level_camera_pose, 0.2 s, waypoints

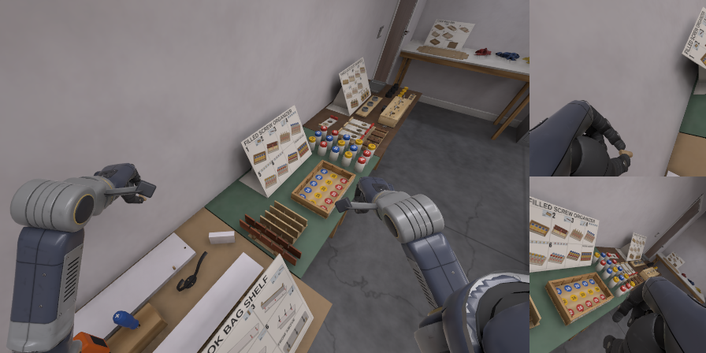R 254 489 379, 3 97 26, 14 -26 95, 9, tips 15 30 125, 15 64 125, 6 44 74, -10 40 66, -21 40 59. L -305 421 353, -5 97 25, 20 25 -95, 0, tips 15 -36 124, 16 -56 125, 6 -44 70, -10 -41 62, -22 -40 56. Base. Camera 1707, 0 71 70, 100 0 0
R563622345503597526514474595009t500500500i500500500m500500500r500500500l500500500 L424605338495597525520525405000t500500500i500500500m500500500r500500500l500500500 B500500500

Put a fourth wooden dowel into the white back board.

Ri500499500 L423606345496597523521523405000t500498499i501502500
